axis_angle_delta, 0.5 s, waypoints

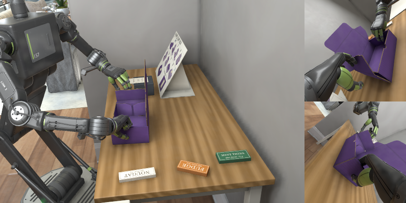R 552 -131 43, 29 40 -87, -33 89 30, 5, tips 14 39 123, 23 58 124, 7 60 125, -9 43 56, -22 42 51. L 435 104 131, 46 3 -89, -82 41 -41, 60, tips 15 -9 125, 24 -84 125, 6 -84 126, -10 -40 66, -21 -39 60. Base. Camera 1048 -1016 701, -34 82 -45, 93 36 -6

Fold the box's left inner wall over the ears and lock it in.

right position: -0.4 0.1 -2.3; rotation: -0.75 0.66 0.10 2.2; gripper: 0.0; thumb: 0.2 1.1 -0.4; index: -0.1 -0.4 -0.1; middle: -0.1 -0.7 -0.3; ring: -0.1 -0.1 0.0; little: 0.0 0.0 0.0
left position: 2.8 -3.5 -3.2; rotation: 0.01 -0.26 -0.96 19.3; gripper: 6.0; thumb: 0.0 -0.1 0.0; index: 0.1 -0.2 0.0; ring: 0.0 0.0 0.0; little: 0.0 0.0 0.0
base: 0.0 0.0 0.0
